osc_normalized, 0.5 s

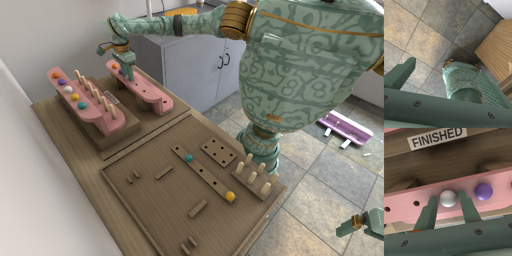R 205 -645 128, 0 0 -100, -36 -93 0, 38. L 498 278 111, 0 0 -100, 0 -100 0, 110. Base. Camera 797 -84 638, -63 -25 -74, -42 91 5

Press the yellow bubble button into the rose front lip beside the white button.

[0.066, 0.134, 0.196, 0.000, 0.000, 0.000, 0.16, 0.000, 0.000, 0.000, 0.000, 0.000, 0.000, -1.00, 0.000, 0.000, 0.000]
